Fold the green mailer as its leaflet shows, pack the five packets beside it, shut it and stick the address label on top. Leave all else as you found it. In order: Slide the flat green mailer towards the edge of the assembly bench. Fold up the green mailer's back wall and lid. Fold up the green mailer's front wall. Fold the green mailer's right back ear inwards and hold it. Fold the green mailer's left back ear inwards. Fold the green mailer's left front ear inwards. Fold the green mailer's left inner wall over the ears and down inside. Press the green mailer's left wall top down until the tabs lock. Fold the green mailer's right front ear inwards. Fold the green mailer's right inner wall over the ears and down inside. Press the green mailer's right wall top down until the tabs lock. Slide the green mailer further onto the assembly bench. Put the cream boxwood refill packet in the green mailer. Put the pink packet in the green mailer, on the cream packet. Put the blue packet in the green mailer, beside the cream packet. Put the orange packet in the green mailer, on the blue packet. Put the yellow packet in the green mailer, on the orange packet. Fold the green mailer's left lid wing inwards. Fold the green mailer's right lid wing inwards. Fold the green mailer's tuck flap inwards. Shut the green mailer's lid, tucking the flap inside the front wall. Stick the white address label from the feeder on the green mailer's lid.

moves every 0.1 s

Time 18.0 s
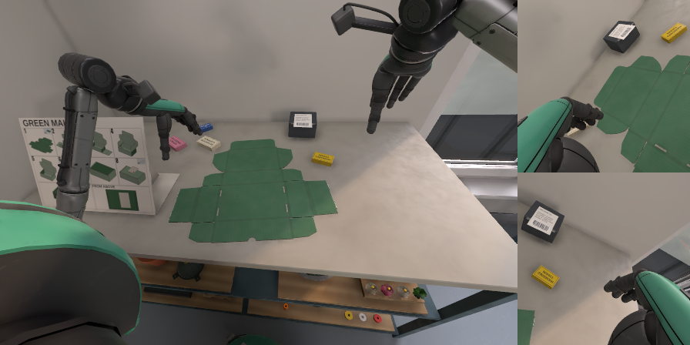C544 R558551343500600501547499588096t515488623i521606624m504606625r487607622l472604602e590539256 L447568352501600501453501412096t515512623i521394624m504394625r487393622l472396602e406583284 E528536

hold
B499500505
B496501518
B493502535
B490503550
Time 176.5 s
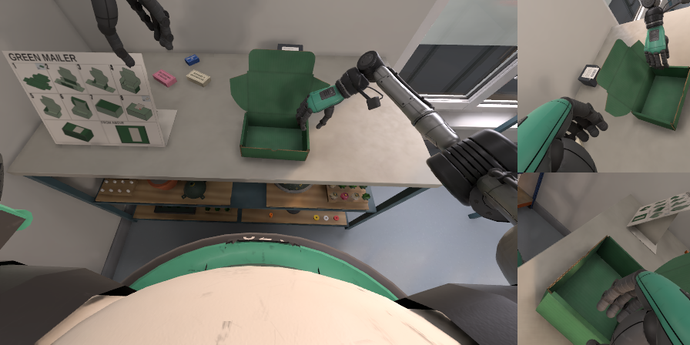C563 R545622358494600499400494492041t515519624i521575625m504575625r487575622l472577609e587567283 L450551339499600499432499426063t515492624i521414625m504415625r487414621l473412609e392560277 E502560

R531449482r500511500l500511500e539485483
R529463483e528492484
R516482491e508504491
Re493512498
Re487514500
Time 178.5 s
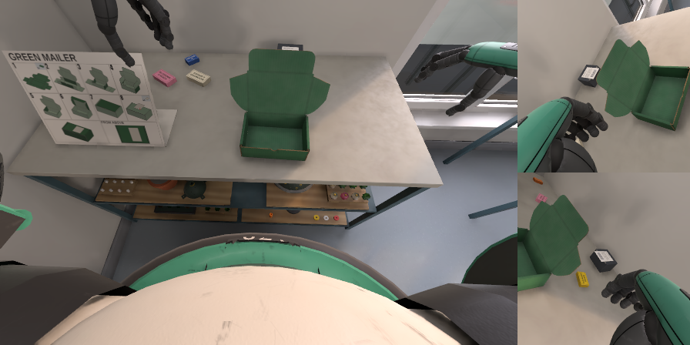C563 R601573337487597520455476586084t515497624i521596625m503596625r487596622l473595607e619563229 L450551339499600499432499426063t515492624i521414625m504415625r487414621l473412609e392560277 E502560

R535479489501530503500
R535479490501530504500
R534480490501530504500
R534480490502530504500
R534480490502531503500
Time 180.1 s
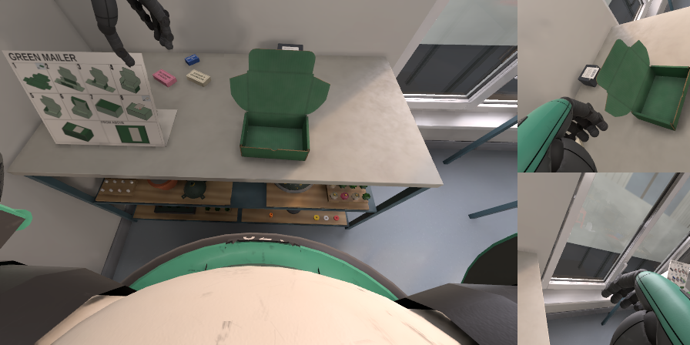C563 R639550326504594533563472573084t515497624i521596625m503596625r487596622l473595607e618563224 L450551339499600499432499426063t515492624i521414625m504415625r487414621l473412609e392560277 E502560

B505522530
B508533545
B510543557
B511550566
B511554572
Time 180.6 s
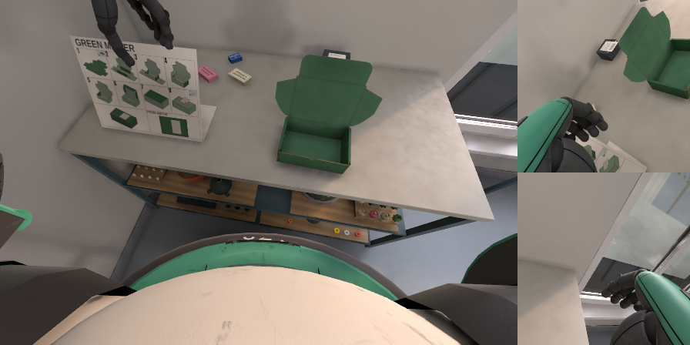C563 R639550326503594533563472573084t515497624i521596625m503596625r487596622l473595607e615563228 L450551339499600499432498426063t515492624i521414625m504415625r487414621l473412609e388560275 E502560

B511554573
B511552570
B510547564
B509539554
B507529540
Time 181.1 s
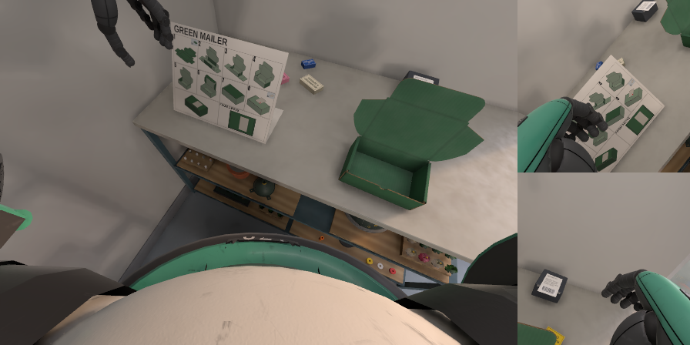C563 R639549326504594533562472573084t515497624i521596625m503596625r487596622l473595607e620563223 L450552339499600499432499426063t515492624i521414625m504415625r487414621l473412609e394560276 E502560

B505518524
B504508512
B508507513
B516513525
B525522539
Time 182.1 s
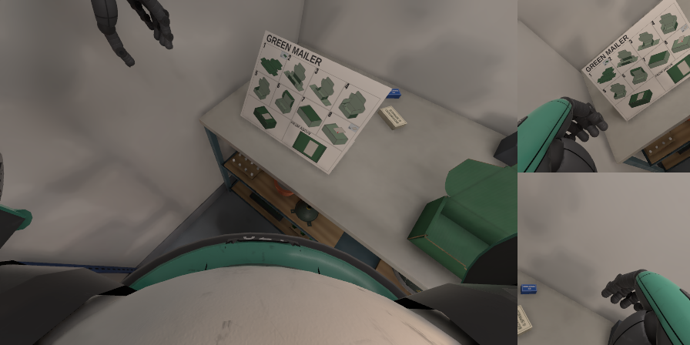C563 R639550326504594533562472573084t515497624i521596625m503596625r487596622l473595607e619563223 L450552339499600499432499426063t515492624i521414625m504415625r487414621l473412609e393560276 E502560

B525523542
B518515529
hold
hold
hold
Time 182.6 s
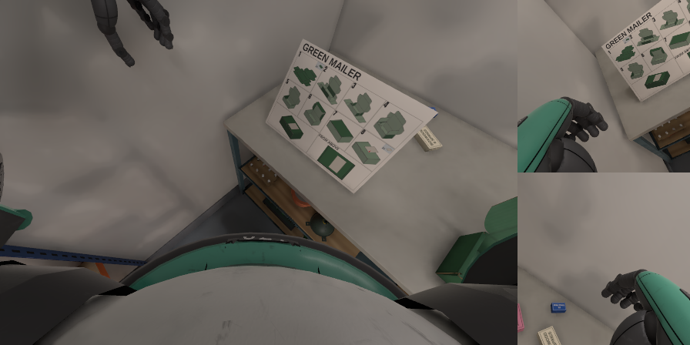C563 R639550326504594533562472573084t515497624i521596625m503596625r487596622l473595607e619563223 L450552339499600499432499426063t515492624i521414625m504415625r487414621l473412609e393560276 E502560

hold
hold
hold
hold
hold
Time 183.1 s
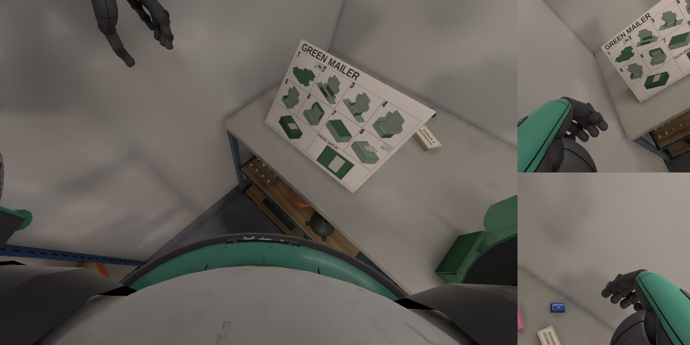C563 R639550326504594533562472573084t515497624i521596625m503596625r487596622l473595607e619563223 L450551339499600499432499426063t515492624i521414625m504415625r487414621l473412609e393560276 E502560

hold
hold
hold
E493498
E472492
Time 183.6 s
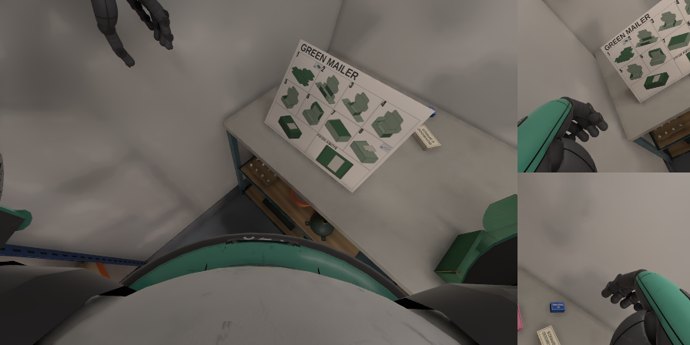C562 R638550326504594533562472573084t515497624i521596625m503596625r487596622l473595607e619563224 L449551339499600499433499426063t515492624i521414625m504415625r487414621l473412609e392560276 E502560

E441483
E407474
E378466
E359461
E352459
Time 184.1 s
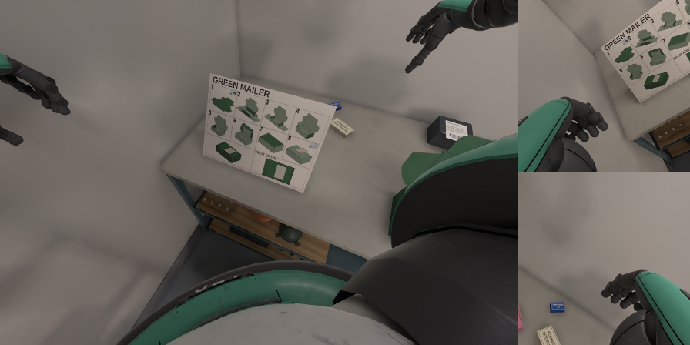C555 R580552377488594531522472593084t515497624i521596625m503596625r487596622l473595607e609566277 L406554302499600499474499404063t515492624i521414625m504415625r487414621l473412609e383563221 E475552

E359460
E378465
E407474
E443484
hold
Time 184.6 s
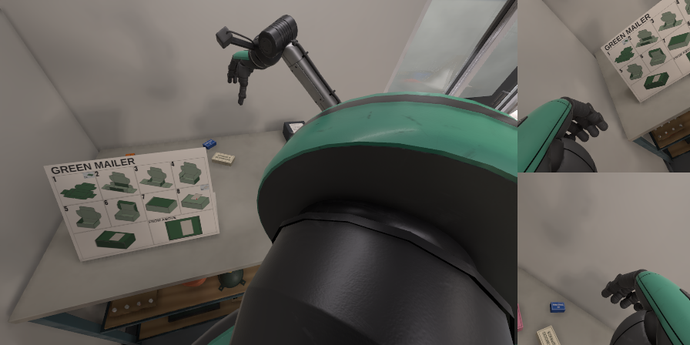C544 R481556395472594519465472589084t515497624i521596625m503596625r487596622l473595607e561570329 L380558234500600499533499406063t515492624i521414625m504415625r487414621l473412609e408567154 E440543

hold
hold
hold
hold
hold
R492506509498505498500t500502500i500498500m501498500r500498500l500501500
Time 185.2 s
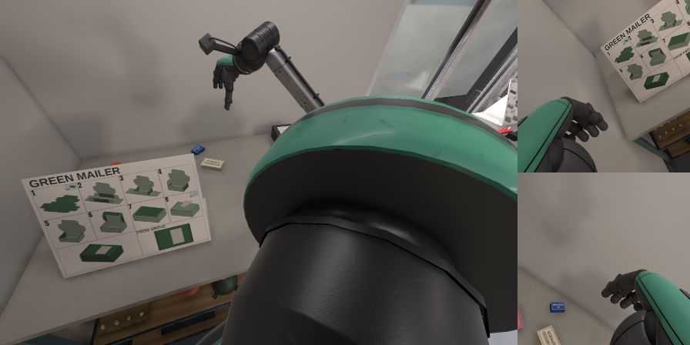C543 R475557394472594518462472588084t515497624i521596625m504596625r487596622l473595607e558570331 L380558230500600499537499407063t515492624i521414625m504415625r487414621l473412609e411567151 E438542

R484512519495511496500t500506501i500497501m501499500
R478517525494514495500t500502500i500499500m500498500
R475518527494516495500
R476518526494515495500e491421523
R486514523496513496500e491401514
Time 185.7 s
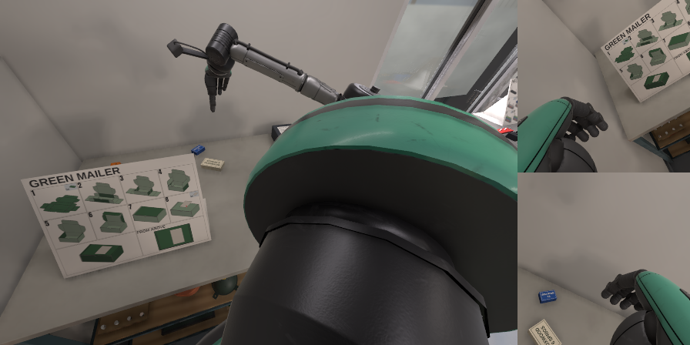C543 R464566407485598512484485598080t515500624i521594625m504594625r487594622l473596607e553546342 L380558229500600499537499407063t515492624i521414625m504415625r487414621l473412609e411567151 E438542

R492510520497511497500e481403504
R492508517497510497500e468428500
R486509515496509497500e459451500
R483512520496512497500e447464500
R478516528495516495500e429478500
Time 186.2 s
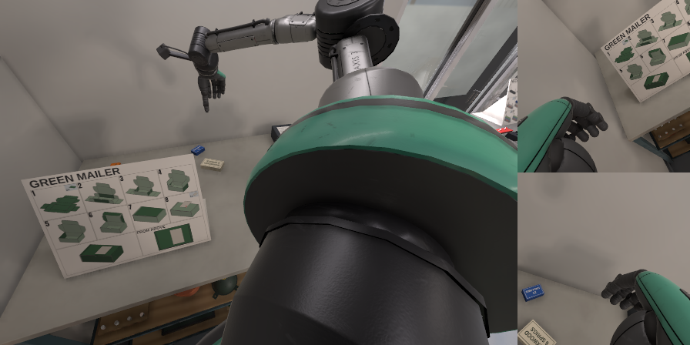C543 R458572417493599507503493600080t515500624i521594625m504594625r487594622l473596607e536510344 L380558230500600499537499407063t515492624i521414625m504415625r487414621l473412609e411567151 E438542

R475519530494517494500e421498500
R476518526494514495500
R482513519496511497500
R492507509
R499501502500502500500
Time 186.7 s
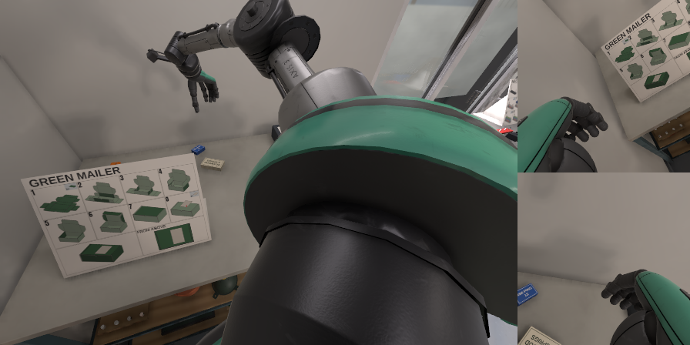C543 R450578426500600500522500598080t515500624i521594625m504594625r487594622l473596607e506514343 L380558229500600499537499407063t515492624i521414625m504415625r487414621l473412609e412567151 E438542

hold
hold
R500501500 L500501500
R500505501e501504501 L499504500e500502499
R500510500e501510502 L499509500e499507498
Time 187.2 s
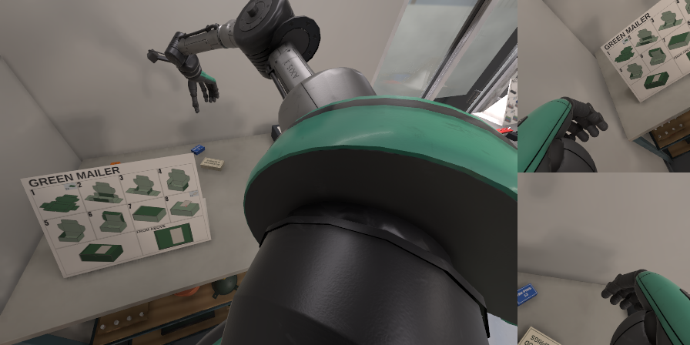C543 R450579426500600500522500598080t515500624i521594625m504594625r487594622l473596607e505514344 L380559229500600499537499407063t515492624i521414625m504415625r487414621l473412609e412566151 E438542

R500515500e502516503 L500515500e498513498
R500519500e502520503 L500520500e497518498
R500524500e502523504 L499523500e497521497
R500528500e502525504 L499528500e498524497
R499528500e502525504 L500528500500500499500e498524497
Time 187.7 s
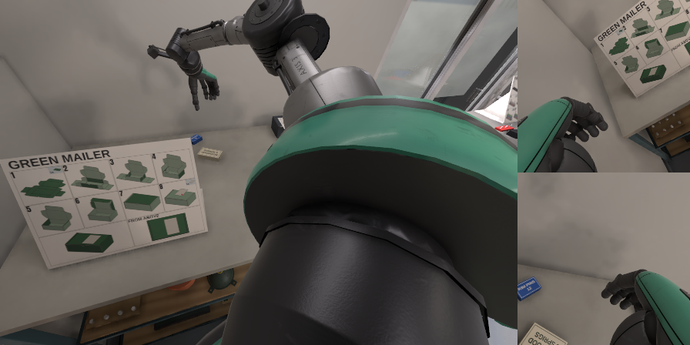C544 R453580425500600500522500597080t515500624i521594625m504594625r487594622l473596607e510513344 L383560228500600498537498407063t515492624i521414625m504415625r487414621l473412609e414564147 E438542

R500526500500500500500e502524504 L500526500e498524498
R500523500e502523504 L500523500e497522499
R500520500e502521504 L500520500e496521499
R500521500e502521504 L500520500e495521500
R500522500e502522504 L500521500e495522500
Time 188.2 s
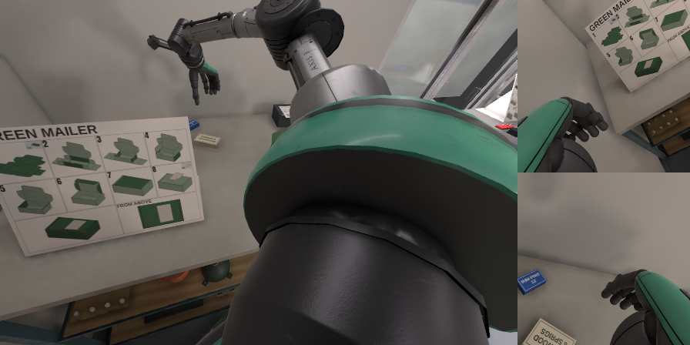C545 R457579423501600500522500597080t515500624i521594625m504594625r487594622l473596607e515512344 L387559226501600498537498407063t515492624i521414625m504415625r487414621l473412609e416564144 E438542

R500522500e502523504 L500523500e496523499
R500522500499500499500e503523505 L500523500e496523499
R500522500e503523505 L500522500e496522499
R500521500500500500500e503521504 L500521500e496521499
R501520500e504520504 L500519500e495520500
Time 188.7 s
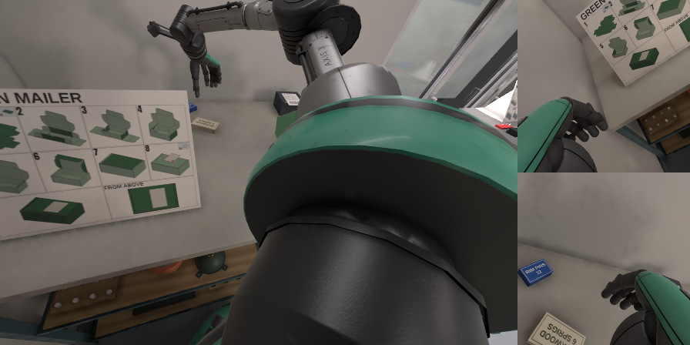C546 R463578420501600500523500597080t515500624i521594625m504594625r487594622l473596607e522511343 L392558224501600498536498407063t515492624i521414625m504415625r487414621l473412609e419563141 E438542

R500519500e504520504 L500518500e494520500
R500520500e504522504 L500520500e494520499
R500522500e504524504 L500522500e495522498
R500520500e505524504 L501521500e495521498
R500518499e506524504 L501518499e494520499
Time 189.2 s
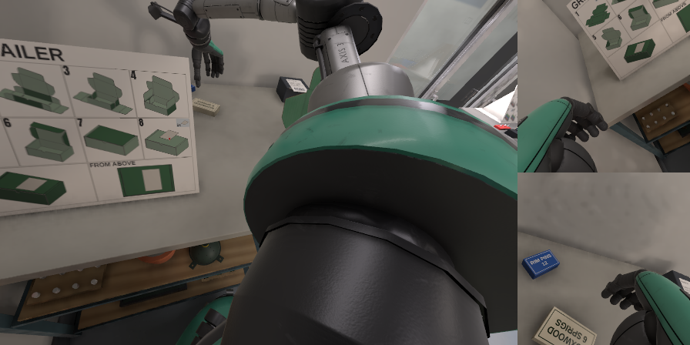C548 R469575417501600500523500597080t515500624i521594625m504594625r487594622l473596607e530509342 L398555221501600498536498407063t515492624i521414625m504415625r487414621l473412609e421560137 E438542

R501516499e506524504 L501516499e493519499
R501512500e507523503 L501513499e491517501
R500506500500500501500e506516502 L501507500500500501500e493511500
R501501500 Le497503498
L501498499
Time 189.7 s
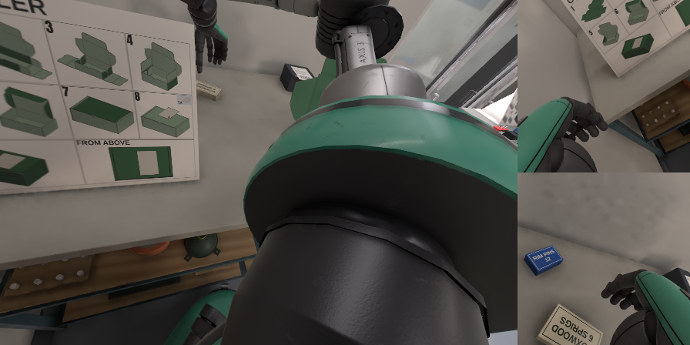C548 R475570415500600500524500597080t515500624i521594625m504594625r487594622l473596607e538509341 L402550219500600498535499406063t515492624i521414625m504415625r487414621l473412609e421557135 E438542

R501500499
hold
hold
hold
Re503508502
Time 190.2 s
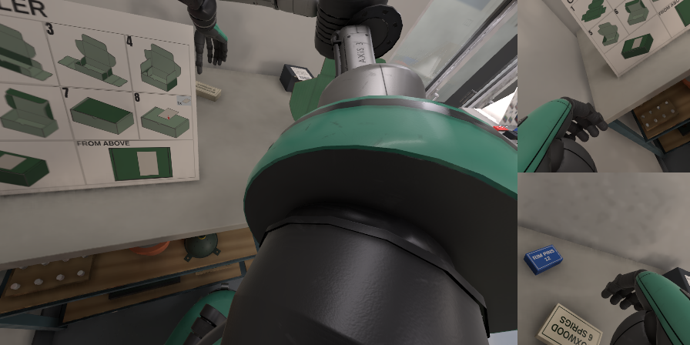C548 R474570415500600500524500597080t515500624i521594625m504594625r487594622l473596607e538509341 L402550219500600498535498406063t515492624i521414625m504415625r487414621l473412609e421557135 E438542

Re505512503
Re505515504
Re505514503
Re505516503
Re503514503
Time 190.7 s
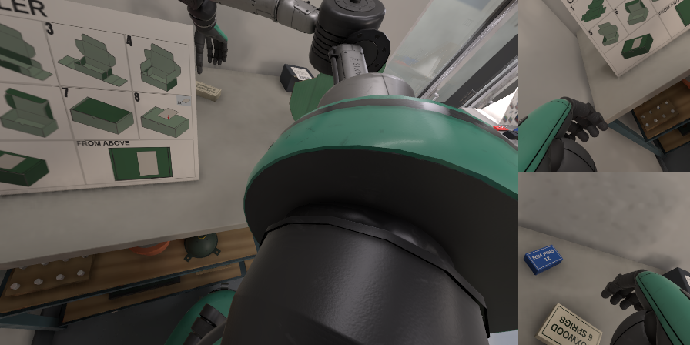C548 R474570415500600500524500597080t515500624i521594625m504594625r487594622l473596607e540516343 L402550219500600498535498406063t515492624i521414625m504415625r487414621l473412609e421557135 E438542

hold
hold
hold
R501511500
R501523501
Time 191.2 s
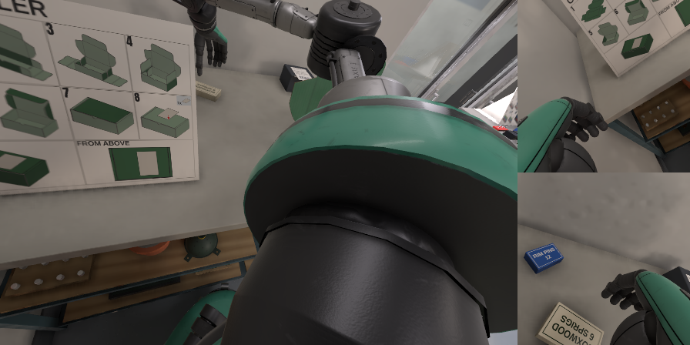C548 R475573415500600500524500597080t515500624i521594625m504594625r487594622l473596607e540518343 L402550219500600498535498406063t515492624i521414625m504415625r487414621l473412609e421557135 E438542

R502534501501499500500
R502537501t500502500i500499500r500499500
R502534501t500501500m500499500l500499501
R501527500t500502500i500497500m500497500r500498500l499500500
R500518500t500505501m500498500l500497501
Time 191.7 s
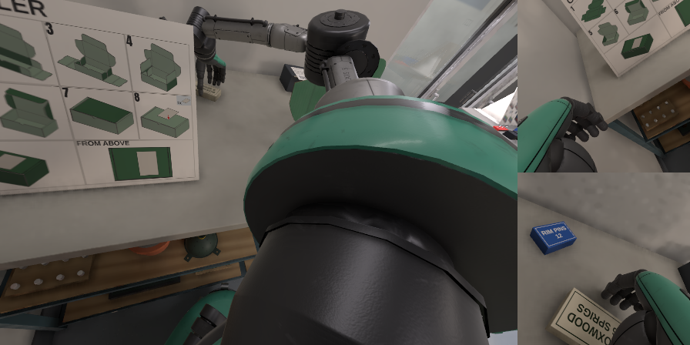C548 R475589415500600501523499597076t515501624i521592625m504592625r487593622l472594607e539522344 L402550219500600498535498406063t515492624i521414625m504415625r487414621l473412609e421557135 E438542

R500512500t500501500m500498500
R500506500
hold
hold
Rt500503500i500497500m500497500r500498500l499499500
Rt500506500i500494500m500495500r500496500l499496500
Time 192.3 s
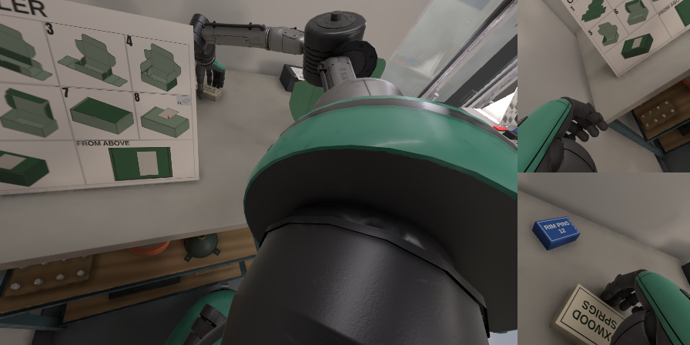C548 R475592416500600501523499597072t515503624i521590625m504590625r487591622l473587610e538523344 L402550219500600498535498406063t515492624i521414625m504415625r487414621l473412609e421557135 E438542

Rm500495500r500496500l499497500
Rt500506500i500495500m500495500r500496500l499500499
Rt500505500i500495500m500495500r500495500l499503498
Rt500505500i500495500m500495500r500495500l499504498
Rt500505500i500495500m500495500r500495500l499508498
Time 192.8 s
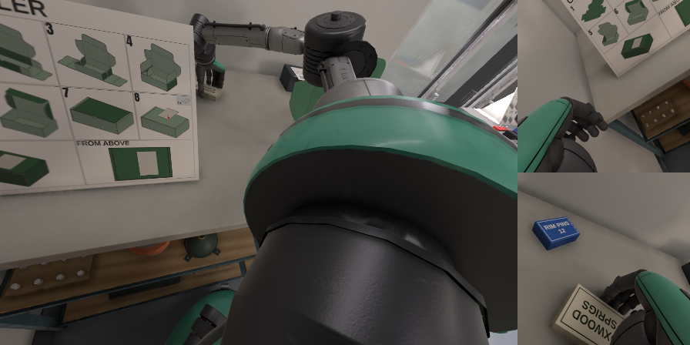C548 R475592416500600501523499597055t515512624i521581625m504582625r487584622l473583611e539523344 L402550219500600498535498406063t515492624i521414625m504415625r487414621l473412609e421557135 E438542

Rt500505500i500495500m500495500r500495500
Rt500499500i500495500m500495500r500495500
Rt500502500i500499500m500499500r500493500
Rt500510499i500497499m500499499
Rt501518498i500495499m500499499
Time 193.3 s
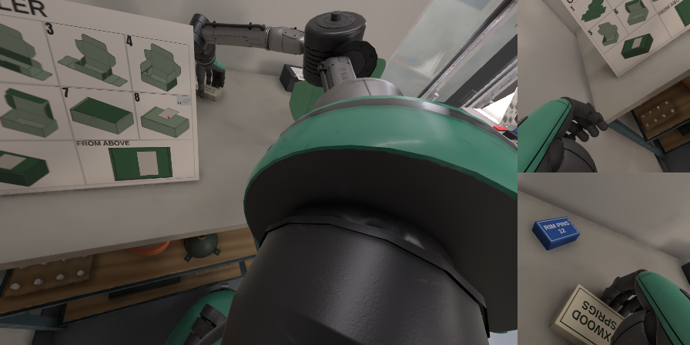C548 R475592416500600501523499597052t515512624i521579625m504579625r487578622l472590609e539523344 L402550219500600498535498406063t515492624i521414625m504415625r487414621l473412609e421557135 E438542

Rt501520497i500493499m500496499
R500495500i500491499m500494499
R500489500i500490499
R500479499t500517498
R500474499
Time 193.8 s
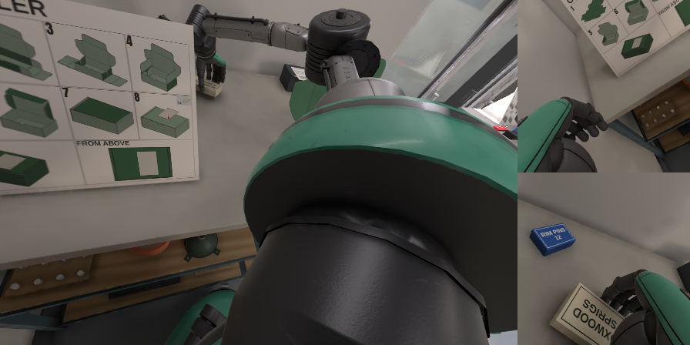C548 R475586415500600501523499597050t516514624i521579625m504579625r487578622l472590609e539522344 L402550219500600498535498406063t515492624i521414625m504415625r487414621l473412609e421557135 E438542

R500480500
R500492500
hold
hold
hold
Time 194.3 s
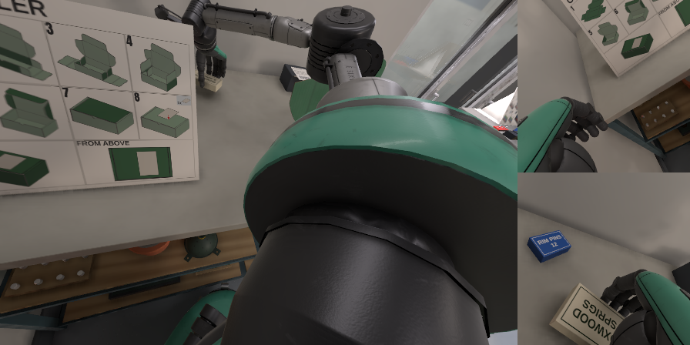C548 R475582416500600501523499597050t516514624i521579625m504579625r487578622l472590609e540521343 L402550219500600498535498406063t515492624i521414625m504415625r487414621l473412609e421557135 E438542

R510496488500496500500
R521492475501491500500t499518497r501496499
R532489463501487500500
R537487455501484500500
R539486451502482500500e561561469
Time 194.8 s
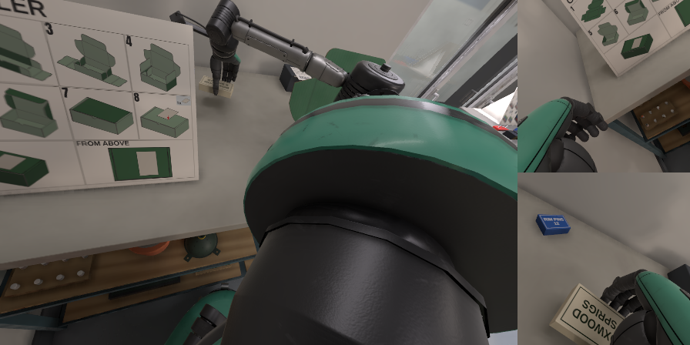C548 R488578399499600503503497600050t516514624i521579625m504578625r488578622l472590609e563534338 L402550219500600498535498406063t515492624i521414625m504415625r487414621l473412609e421557135 E438542

R539485450502482500500e551557462
R541483451500481499500e542549458
R538481450498479498500e531542459
R535479450494476497500e523531464
R532477451491473496500
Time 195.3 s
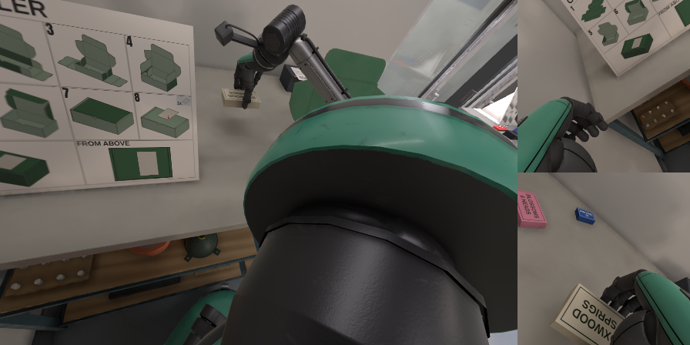C548 R507568373500600501465499594050t516514624i521579625m504578625r488578622l472590609e583559318 L402550219500600498535498406063t515492624i521414625m504415625r487414621l473412609e421557135 E438542

R532477452489472495500
R534479453490472495500e511508480
R542484457493476496500e522499469
R550491462496482497500e530494454
R556497471497488498500e530492445
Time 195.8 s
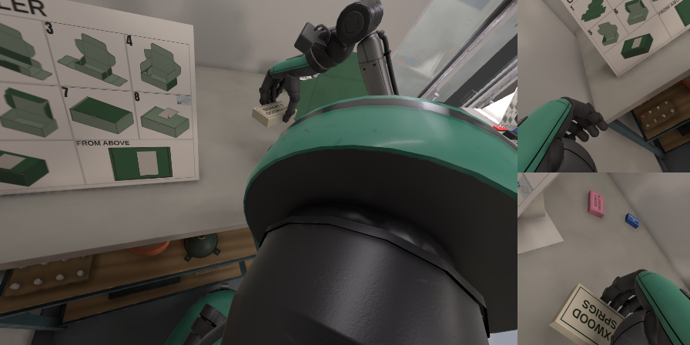C548 R529561351509599492432512572050t516514624i521579625m504578625r488578622l472590609e592563301 L402550219500600498535498406063t515492624i521414625m504415625r487414621l473412609e421557135 E438542

R559501480499494499500e519501446
R560505493502508501500e508513448
R559508503504521503500
R559511510505528503500
R558513511505530503500
